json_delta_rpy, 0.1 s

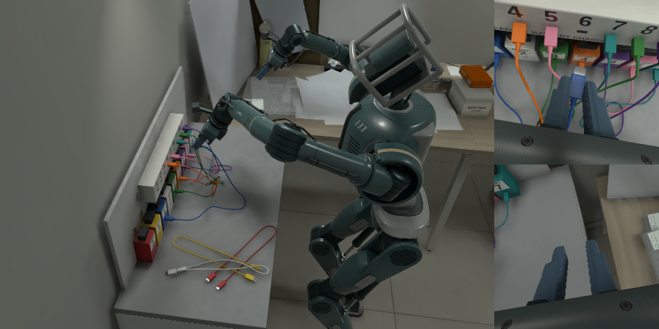R 461 -408 260, 57 -1 -82, 0 -100 1, 22. L 620 17 229, 56 -7 -82, -12 -99 0, 15. Base. Camera 318 1189 1175, 9 -75 -65, -99 -13 2

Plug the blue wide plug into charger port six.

{"left": {"position": {"x": 11.8, "y": -2.3, "z": -8.3}, "rotation": {"roll": 0.0, "pitch": 0.1, "yaw": 2.5}, "grip": 0.00}}
